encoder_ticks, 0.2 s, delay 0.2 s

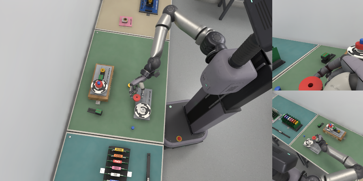R joints 90 61 70 127 18 27 -44, 475 -6 951, 9 81 -57, 99 -10 0, 22, tips 12 14 105, 12 61 105, 6 37 53, -8 36 47. Torso joints 764. Base. Camera 632 375 1894, -16 -40 -90, -98 18 9
3072,2747,2849,3490,2257,2350,1548,22,12,14,105,12,61,105,6,37,53,-8,36,47,764,0,0,2048

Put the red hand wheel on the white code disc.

3061,2695,2853,3503,2240,2363,1560,7,13,23,103,13,53,104,6,37,53,-8,36,47,764,0,0,2048
